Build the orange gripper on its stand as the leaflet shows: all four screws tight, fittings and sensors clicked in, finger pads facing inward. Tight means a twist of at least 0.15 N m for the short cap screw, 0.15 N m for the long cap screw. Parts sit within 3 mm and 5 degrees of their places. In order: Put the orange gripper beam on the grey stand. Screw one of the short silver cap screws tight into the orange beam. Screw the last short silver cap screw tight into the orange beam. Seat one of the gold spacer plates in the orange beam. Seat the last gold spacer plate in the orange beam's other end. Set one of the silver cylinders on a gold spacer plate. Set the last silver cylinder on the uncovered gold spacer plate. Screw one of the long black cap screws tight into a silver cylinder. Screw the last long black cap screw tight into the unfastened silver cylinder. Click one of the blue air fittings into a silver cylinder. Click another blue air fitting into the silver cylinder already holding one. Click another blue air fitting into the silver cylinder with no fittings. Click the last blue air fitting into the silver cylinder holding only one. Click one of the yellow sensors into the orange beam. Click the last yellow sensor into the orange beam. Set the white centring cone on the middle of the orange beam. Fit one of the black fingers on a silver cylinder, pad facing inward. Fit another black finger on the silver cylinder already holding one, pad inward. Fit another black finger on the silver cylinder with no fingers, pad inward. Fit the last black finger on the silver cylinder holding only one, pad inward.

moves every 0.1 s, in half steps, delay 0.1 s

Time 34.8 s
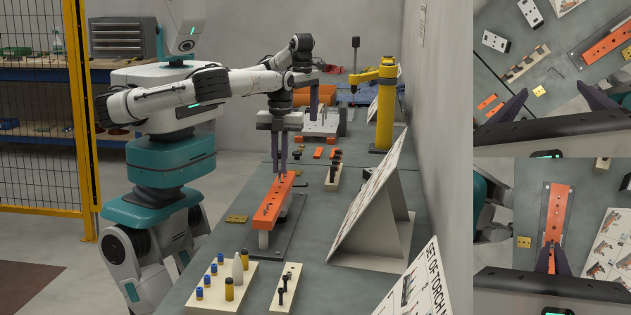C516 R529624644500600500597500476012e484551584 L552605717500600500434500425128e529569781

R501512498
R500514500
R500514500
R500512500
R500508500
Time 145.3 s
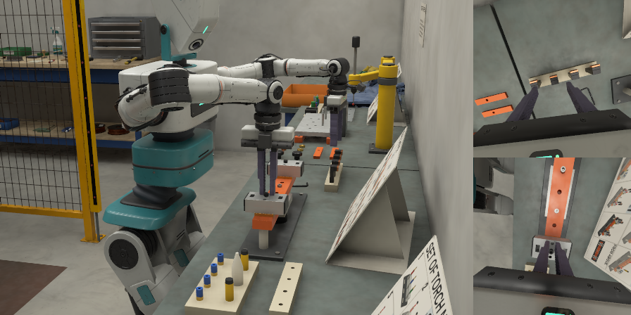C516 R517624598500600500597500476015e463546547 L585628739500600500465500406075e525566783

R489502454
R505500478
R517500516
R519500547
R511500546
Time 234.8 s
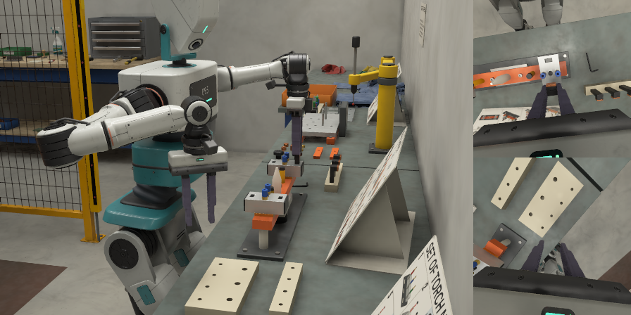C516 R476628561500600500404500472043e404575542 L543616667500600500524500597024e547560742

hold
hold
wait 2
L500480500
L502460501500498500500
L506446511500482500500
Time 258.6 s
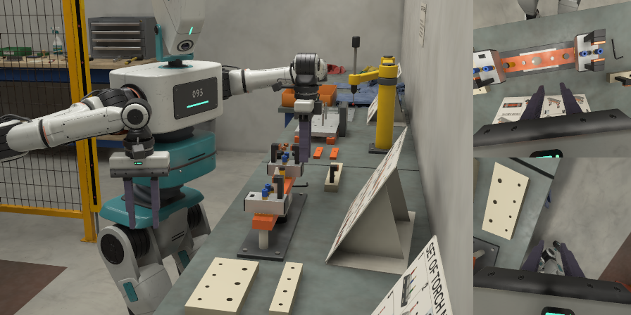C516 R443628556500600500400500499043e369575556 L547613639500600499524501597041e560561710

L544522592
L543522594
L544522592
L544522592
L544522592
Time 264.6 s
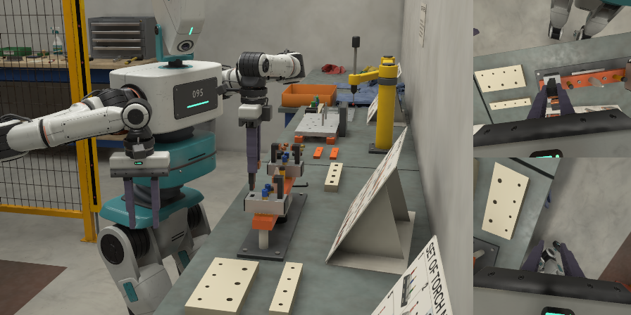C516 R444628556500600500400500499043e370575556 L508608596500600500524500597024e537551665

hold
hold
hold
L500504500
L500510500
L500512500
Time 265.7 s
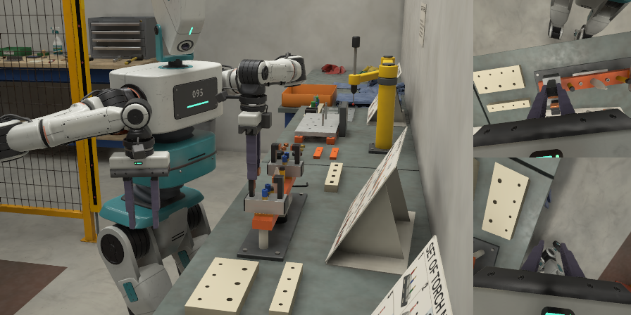C516 R444628556500600500400500499043e370575556 L508612597500600500524500597024e538554665

hold
hold
L500504500
L500512500
L499516502
L499514502
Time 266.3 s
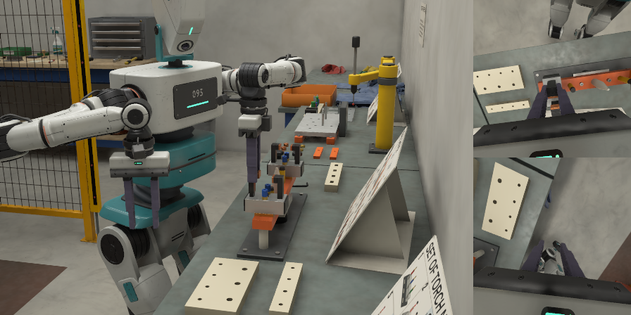C516 R443628556500600500400500499043e370575556 L508614596500600500524500597024e538555665

L498508499
hold
hold
L498502499500500500517
hold
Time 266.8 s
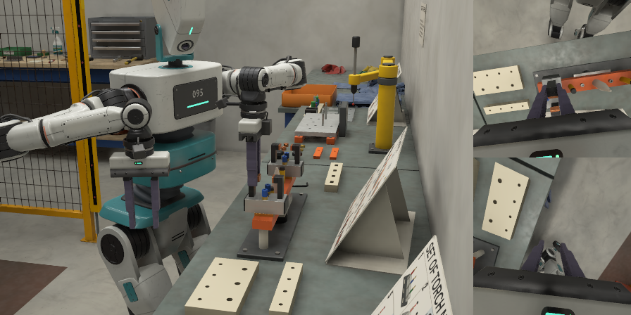C516 R444628556500600500400500499043e370575556 L508616596500600500524500597024e538556665

hold
hold
hold
hold
L502500501
hold
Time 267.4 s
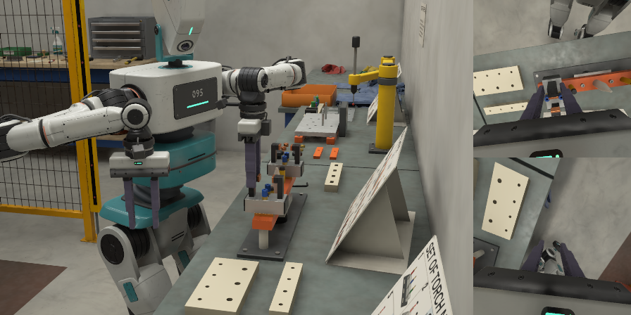C516 R443628556500600500400500499043e370575556 L508617596500600500524500597041e538556665

hold
hold
L500484500
L499466502
L494448504
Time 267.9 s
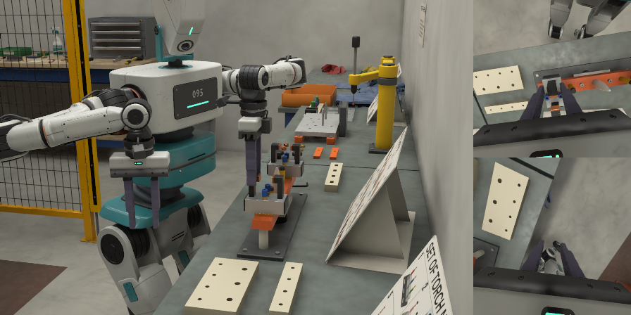C516 R444628556500600500400500499043e370575556 L508614596500600500524500597041e538555665

L486440507
L462456523
L436478538
L424490546500500500500
L422492546
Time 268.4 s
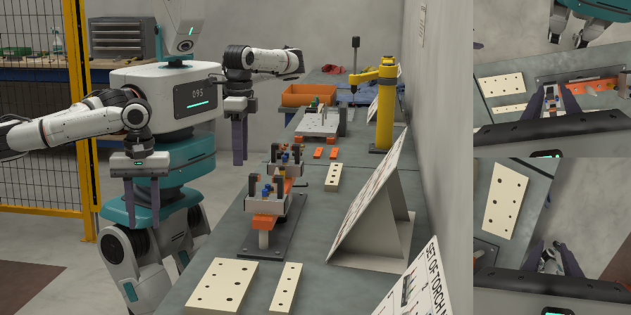C516 R443628556500600500400500499043e370575556 L498603603500600500524500597041e536549666

L430494542
L438496539
L451498529
L466498520
L482498512
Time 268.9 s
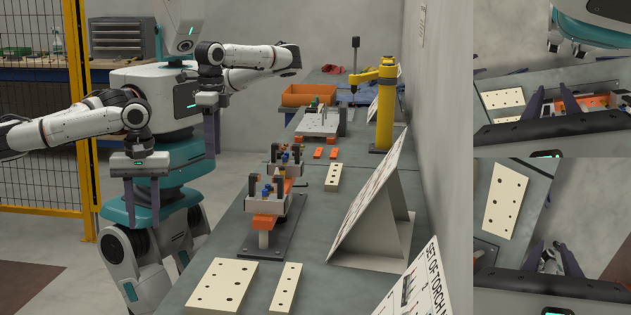C516 R443628556500600500400500499043e370575556 L481602613501600500524500597041e534546665

L494500504
hold
hold
hold
hold
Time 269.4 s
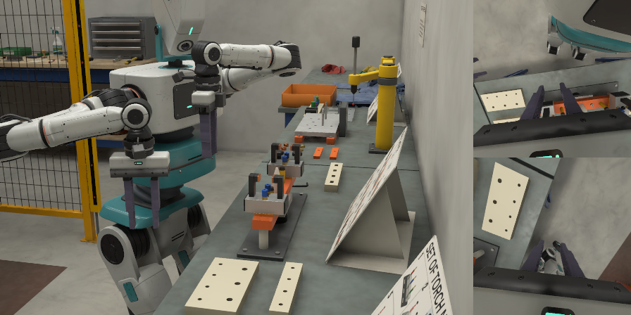C516 R443628556500600500400500499043e370575556 L479602614500600500524500597041e534545665

hold
hold
hold
hold
hold
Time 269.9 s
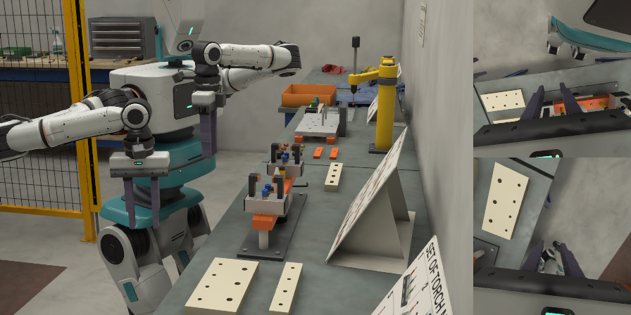C516 R443628556500600500400500499043e370575556 L479602614500600500524500597041e534545665

done
